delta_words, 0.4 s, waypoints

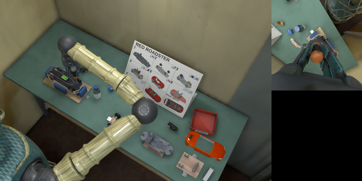R -312 1354 901, -2 100 1, -100 -2 -4, 28. Camera 2355, 1 87 50, 100 -1 0

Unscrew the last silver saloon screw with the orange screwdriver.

R left 2 up 11 cw 22 tipleft 1 close 9
